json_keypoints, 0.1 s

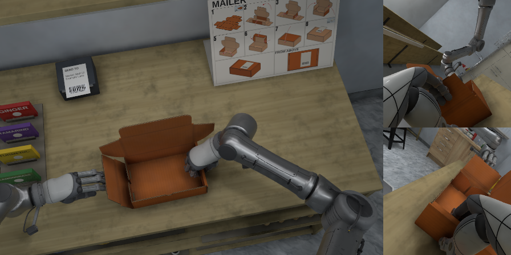R 569 -181 27, 1 0 -100, -8 100 0, 3, tips 18 44 131, 23 64 133, 6 63 134, -11 63 131. L 555 130 87, 7 -70 -71, -7 71 -70, 45, tips 14 -20 134, 24 -81 136, 6 -81 136, -11 -82 131. Base. Camera 162 -68 1298, 40 -8 -91, -20 -98 0
{"right": {"points": [568.4, -180.8, 147.4, 570.3, -192.5, 27.4, 568.3, -169.2, 27.4], "thumb": [17.7, 44.0, 131.5], "index": [23.3, 63.8, 133.4], "middle": [5.9, 63.4, 133.6], "ring": [-11.3, 62.6, 131.4]}, "left": {"points": [545.7, 213.6, 172.0, 552.4, 152.4, 63.9, 557.0, 106.6, 109.6], "thumb": [13.5, -19.9, 134.3], "index": [24.5, -81.1, 135.6], "middle": [6.2, -80.7, 135.6], "ring": [-11.2, -81.8, 131.2]}, "base": [0.0, 0.0, 0.000]}

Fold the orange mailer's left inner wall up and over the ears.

{"right": {"points": [568.2, -180.6, 144.4, 569.9, -190.8, 24.4, 568.2, -170.9, 24.4], "thumb": [19.7, 67.0, 119.5], "index": [22.1, 48.5, 127.3], "middle": [6.1, 58.2, 131.2], "ring": [-11.3, 63.1, 131.3]}, "left": {"points": [552.8, 189.3, 172.2, 556.0, 124.8, 66.0, 557.9, 80.2, 112.8], "thumb": [13.1, -20.0, 134.3], "index": [24.9, -80.6, 135.0], "middle": [6.2, -81.0, 135.7], "ring": [-11.2, -82.2, 131.2]}}
